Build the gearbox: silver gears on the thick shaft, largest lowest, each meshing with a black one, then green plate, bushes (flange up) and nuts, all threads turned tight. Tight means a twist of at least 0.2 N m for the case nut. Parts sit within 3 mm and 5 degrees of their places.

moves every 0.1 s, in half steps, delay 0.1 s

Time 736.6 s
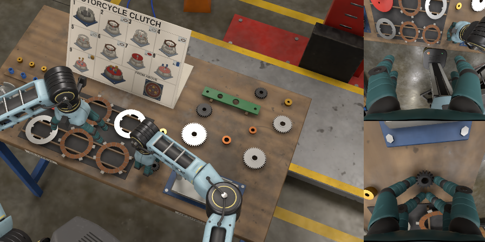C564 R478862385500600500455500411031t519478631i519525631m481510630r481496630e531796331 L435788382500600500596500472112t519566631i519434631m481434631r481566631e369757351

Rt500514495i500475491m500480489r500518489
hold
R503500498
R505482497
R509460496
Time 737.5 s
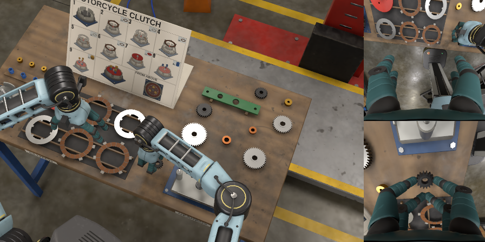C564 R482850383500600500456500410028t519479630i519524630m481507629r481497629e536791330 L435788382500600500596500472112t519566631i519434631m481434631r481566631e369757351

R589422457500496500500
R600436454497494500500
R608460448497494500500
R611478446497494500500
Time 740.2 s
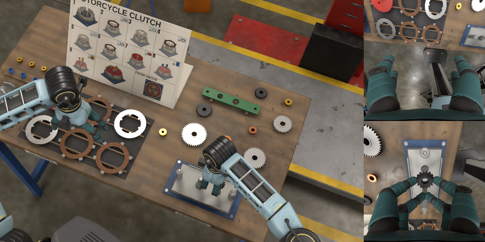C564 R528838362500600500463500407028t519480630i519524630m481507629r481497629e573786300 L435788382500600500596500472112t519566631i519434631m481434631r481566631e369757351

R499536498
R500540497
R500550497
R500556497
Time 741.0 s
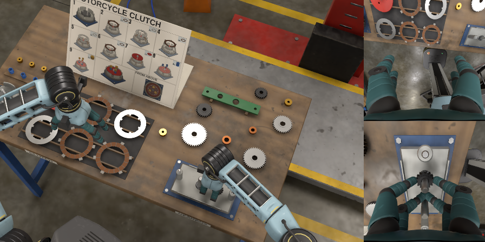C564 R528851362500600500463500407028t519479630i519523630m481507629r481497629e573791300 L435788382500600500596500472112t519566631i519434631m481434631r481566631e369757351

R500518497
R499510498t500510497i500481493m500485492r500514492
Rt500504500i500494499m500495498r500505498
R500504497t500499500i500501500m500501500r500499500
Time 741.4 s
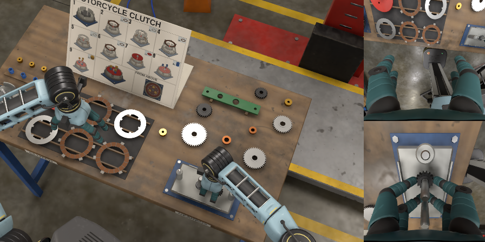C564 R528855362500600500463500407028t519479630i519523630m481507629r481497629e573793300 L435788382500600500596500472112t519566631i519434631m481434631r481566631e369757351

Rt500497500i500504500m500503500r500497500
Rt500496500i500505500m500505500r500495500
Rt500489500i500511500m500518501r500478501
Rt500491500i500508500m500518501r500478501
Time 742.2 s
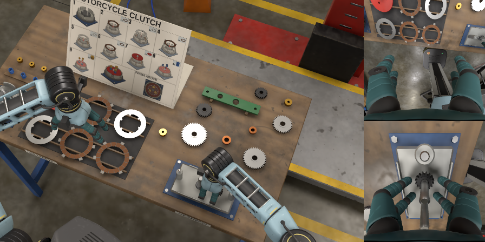C564 R528856362500600500462500407047t519469630i519532631m481527631r481473631e573793300 L435788382500600500596500472112t519566631i519434631m481434631r481566631e369757351

R499486498t500487500i500511500m500514500r500486500
R499466498t500476500i500523500m500524500r500476500
R498438501
R495412506m500515500r500485500
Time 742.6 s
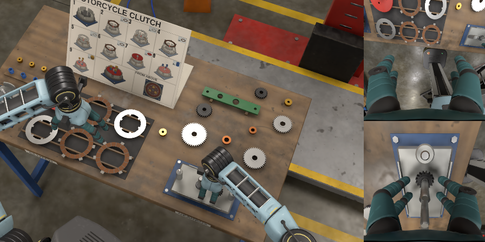C564 R528854362500600500462500407062t519460632i519538632m481538631r481462631e573792300 L435788382500600500596500472112t519566631i519434631m481434631r481566631e369757351

R482408527i500506499
R464428557t500499500
R448456586e436478582
R438480603e418486592
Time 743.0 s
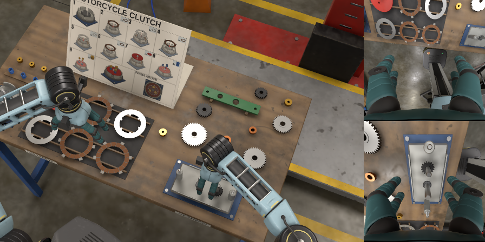C564 R526840366500600500463500407089t519447631i519552631m481552631r481448631e570787304 L435788382500600500596500472112t519566631i519434631m481434631r481566631e369757351

R438508600e413498585
R446538587e419514569
R461558562
R477566536
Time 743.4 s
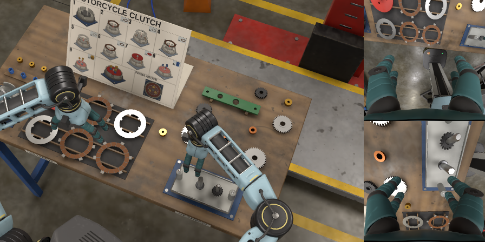C564 R516840383500600499463499407089t519447631i519553631m481552631r481448631e556786318 L435788383500600500596500472112t519566631i519434631m481434631r481566631e369757351

R490552514
R500532503
hold
hold
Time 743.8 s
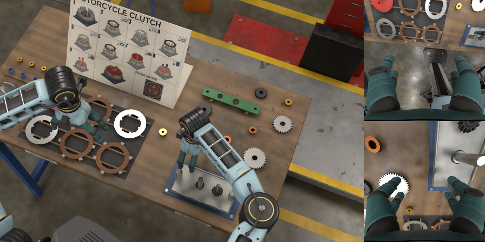C564 R513849388500600499463499407089t519447631i519553631m481552631r481448631e551790322 L435788382500600500596500472112t519566631i519434631m481434631r481566631e369757351

R500500497
hold
B501500500
B507501500
B519504500
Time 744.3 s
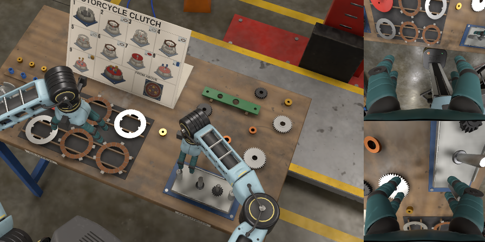C564 R513850388500600500463500407089t519447631i519553631m481552631r481448631e552790322 L435788382500600500596500472112t519566631i519434631m481434631r481566631e369757351

B531507500
B539508500
B541508500
B537507500
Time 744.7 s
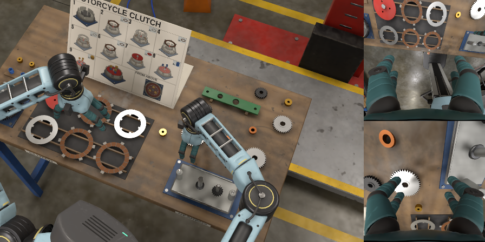C564 R514850399500600500463500407089t519447631i519553631m481552631r481448631e552791334 L436788394500600500596500472112t519566631i519434631m481434631r481566631e370757363

B527505499
B513503499
hold
hold
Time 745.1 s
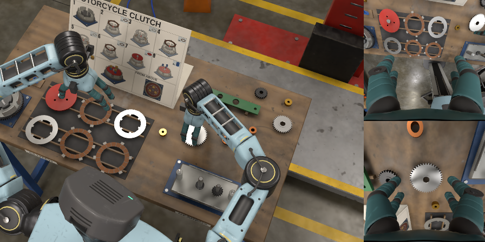C564 R515850412500600500462500407089t519447631i519553631m481552631r481448631e554790345 L437789407500600500596500472112t519566631i519434631m481434631r481566631e371757374

hold
hold
R501504504
hold
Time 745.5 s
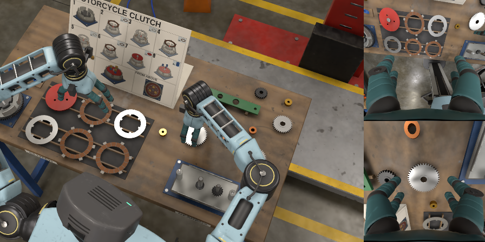C564 R515849411500600500462500407089t519447631i519553631m481552631r481448631e554790345 L437788405500600500596500472112t519566631i519434631m481434631r481566631e371757374

hold
hold
hold
hold
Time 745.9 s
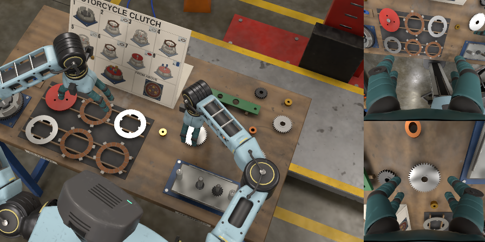C564 R515850411500600500462500407089t519447631i519553631m481552631r481448631e554790345 L437788405500600500596500472112t519566631i519434631m481434631r481566631e371757374

R502508499
R500514497
R499518496
R499514496
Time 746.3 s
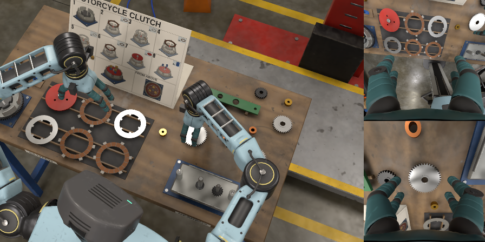C564 R515851411500600500462500407089t519447631i519553631m481552631r481448631e554791345 L437788406500600500596500472112t519566631i519434631m481434631r481566631e371757374

hold
R500504497
hold
hold
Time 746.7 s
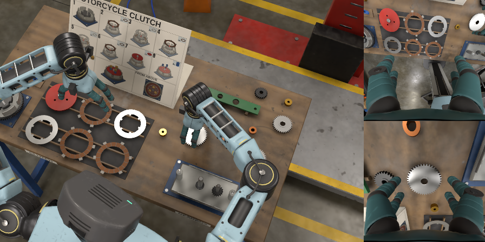C564 R515853411500600500462500407089t519447631i519553631m481552631r481448631e554792345 L437788406500600500596500472112t519566631i519434631m481434631r481566631e371757374

hold
R500518497
R499536498
R499550498500502500500
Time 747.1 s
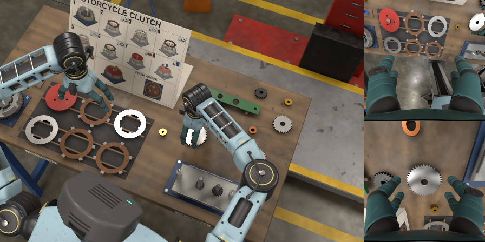C564 R515854411500600500462500407089t519447631i519553631m481552631r481448631e554792345 L437788406500600500596500472112t519566631i519434631m481434631r481566631e371757374

R500548500
R500532497
R500514497501500502500
hold
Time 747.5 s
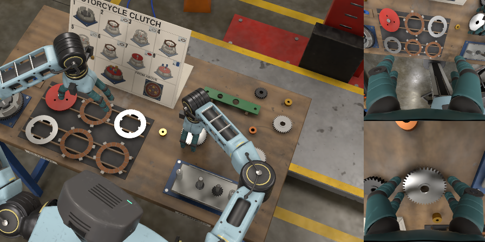C564 R515862411500600500462500408089t519447631i519553631m481552631r481448631e552796345 L437788406500600500596500472112t519566631i519434631m481434631r481566631e371757374

Rt500504500i500495500m500496500r500505500
hold
Ri500495500
Rt500505500i500495500m500496500r500505500
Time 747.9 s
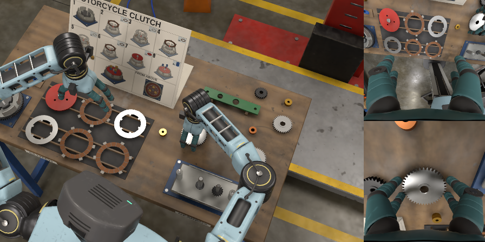C564 R515862411500600500462500408084t519449631i519549631m481551631r481451631e553796345 L437788406500600500596500472112t519566631i519434631m481434631r481566631e371757374

Rt500505500i500495500m500495500r500505500
Rt500505500i500494500r500505500
Rt500505500i500499500m500495500r500500501
Rt500500501m500495500r500499500
Rt500501500i500497500m500498500r500502500
Rt500510500i500483500m500486500r500516499
Rt500520499i500470498m500473498r500530497
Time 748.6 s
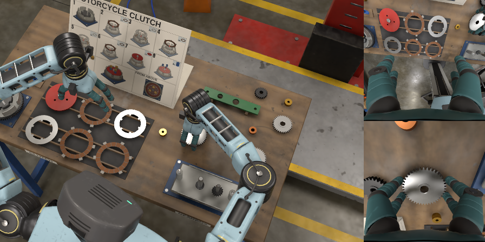C564 R515862411500600500462500408079t519452631i519547631m481547631r481452631e553796345 L437788406500600500596500472112t519566631i519434631m481434631r481566631e371757374

Rt500526497i500462493m500463494r500538493
R500498497
R501482494i500462493
R502460489t499522498
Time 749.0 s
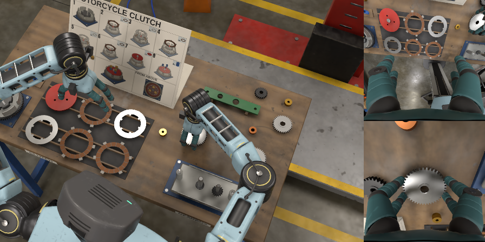C564 R515862411500600500462500408073t519456631i519545631m481545631r481456631e553796345 L437788406500600500596500472112t519566631i519434631m481434631r481566631e371757374

R502434469i500463494
R504420443
R507414417
R510418403
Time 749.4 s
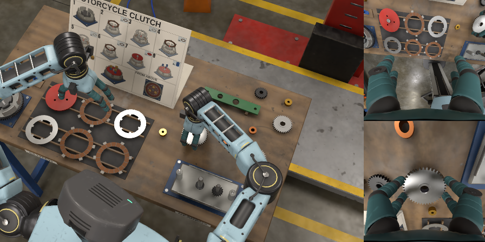C564 R515855409500600500462500408073t519456631i519545631m481544631r481456631e557792342 L437788406500600500596500472112t519566631i519434631m481434631r481566631e371757374

R511426394
R510436390
R510450383
R509464381
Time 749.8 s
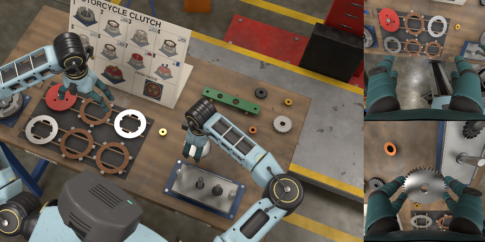C564 R517842393500600501462501408073t519456631i519545631m481544631r481456631e568787332 L437788406500600500596500472112t519566631i519434631m481434631r481566631e371757374

R509482388
R508494404
R505502428i501462493
R504504450
